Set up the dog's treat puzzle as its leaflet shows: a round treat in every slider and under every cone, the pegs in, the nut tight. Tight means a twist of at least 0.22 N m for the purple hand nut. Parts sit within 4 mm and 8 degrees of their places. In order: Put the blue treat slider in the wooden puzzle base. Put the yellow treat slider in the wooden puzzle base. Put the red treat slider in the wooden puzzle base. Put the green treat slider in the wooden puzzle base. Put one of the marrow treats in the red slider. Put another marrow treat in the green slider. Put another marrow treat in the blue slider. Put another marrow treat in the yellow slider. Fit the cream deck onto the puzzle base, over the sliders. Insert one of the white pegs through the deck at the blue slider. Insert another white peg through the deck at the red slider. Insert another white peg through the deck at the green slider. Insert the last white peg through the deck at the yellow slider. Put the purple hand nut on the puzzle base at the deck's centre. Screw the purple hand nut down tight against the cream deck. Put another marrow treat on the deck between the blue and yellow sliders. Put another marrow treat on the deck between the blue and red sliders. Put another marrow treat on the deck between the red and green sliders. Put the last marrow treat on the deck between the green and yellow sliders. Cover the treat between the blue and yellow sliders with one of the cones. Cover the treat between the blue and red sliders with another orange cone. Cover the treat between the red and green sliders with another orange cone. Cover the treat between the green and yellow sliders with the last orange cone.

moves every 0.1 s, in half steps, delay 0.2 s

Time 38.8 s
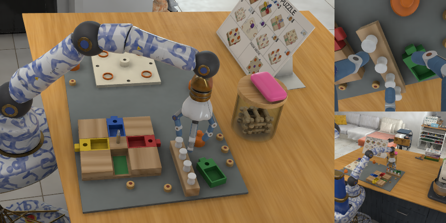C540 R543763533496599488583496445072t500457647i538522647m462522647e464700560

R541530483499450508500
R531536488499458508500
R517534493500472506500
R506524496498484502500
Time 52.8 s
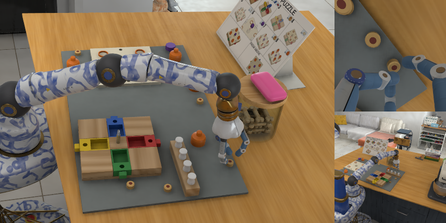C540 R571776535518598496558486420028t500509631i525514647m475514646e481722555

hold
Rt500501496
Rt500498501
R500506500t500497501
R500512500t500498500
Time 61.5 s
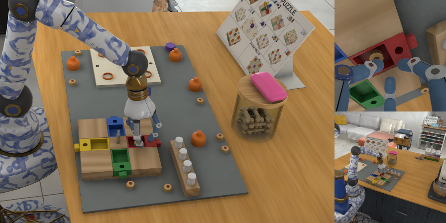C540 R506772540516597485572478434026t500480646i518511647m482510647e423678562

R500506500498502498500
R500512500
R500510500
R500506500500500498500
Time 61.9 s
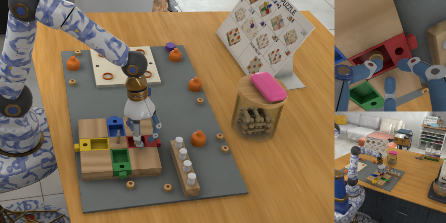C540 R506773540517597484571476433026t500479647i518511647m482510647e423678562

hold
Rt500499500
R496502496
R494502494t500498501
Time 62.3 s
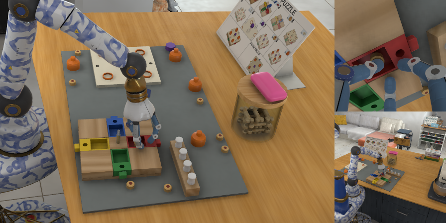C540 R506774540518597484571476433025t500480646i518511647m482510647e423678562

hold
Rt500497501
R498498500
R500492500
R500482500t500497501
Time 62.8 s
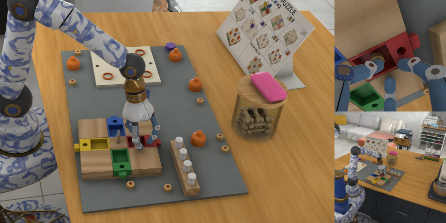C540 R505774539518597484571476433025t500481646i518511647m482510647e422678562

R500474500t500500501
R500482500t500501500
hold
hold
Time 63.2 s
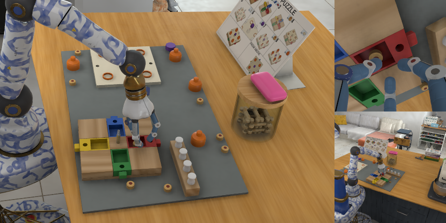C540 R505771539518597484571476433027t500477647i518511647m482510647e420678562

R500498500
R500496500
R506484500500498502500
R518470501500494502500
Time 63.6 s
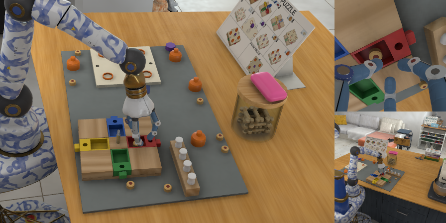C540 R505770539518597484571476433026t500479647i518511647m482510647e420678562

R548470506502488504500
R579478510502482506500
R603490514502476506500
R609498514502472506500
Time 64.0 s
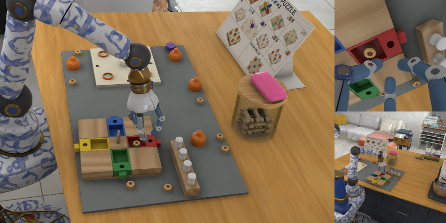C540 R510765540517597485574477437026t500479647i518511647m482510647e424678562

R613500515504468506500
R613502515504466506500
R615502515504464504500
R613506513504466504500
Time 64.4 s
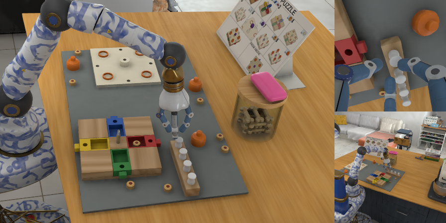C540 R533763543513599489586483452026t500479647i518511647m482510647e446686564

R607518512504470504500
R597532511504472502500
R573544510504478500500
R546552505504486498500
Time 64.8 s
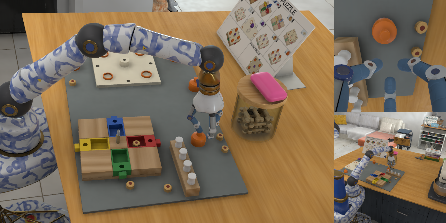C540 R556765546510599494596489475026t500479647i518511647m482510647e469705560

R522544502502492498500
R510530501500494498500
R504514500
hold
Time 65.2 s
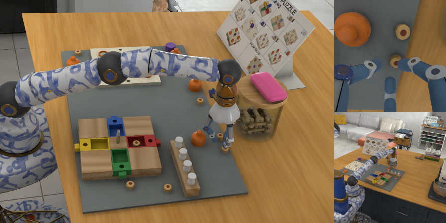C540 R567774547509600498599491486026t500479647i518511647m482510647e481722557

hold
Rt500510500i507503500m494504500
Rt500522492
Rt500526486
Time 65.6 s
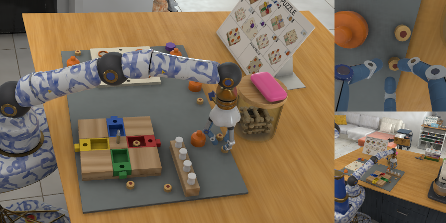C540 R568776547510599498599490487026t500479647i518511647m482510647e481722558

Rt500525482
Rt500520485
Rt500512490m499500500
Rt500506495
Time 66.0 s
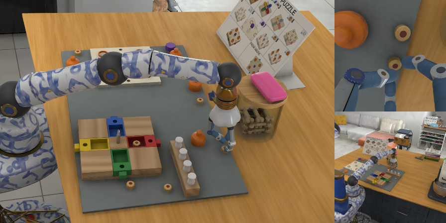C540 R568776547510599498599490487026t500506634i525514647m476514647e481722558

Rt500502497
Rt500501496
Rt500500497
Rt500500497
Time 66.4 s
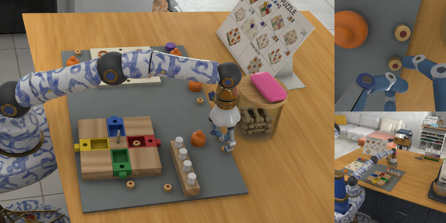C540 R568776547510599498599490487035t500519622i525514647m475514647e481722558

Rt500500497
R500500500t500498500
R500506500502500502500t500499500
R500514500t500499499
R500518500
R500516502t500501498
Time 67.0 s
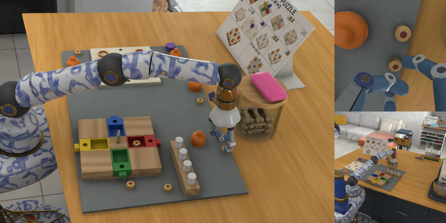C540 R567777547509600498599491487034t500518620i525514647m475514647e481723557

R500514500t500501498
R500510500t500501498
Rt500501498
hold
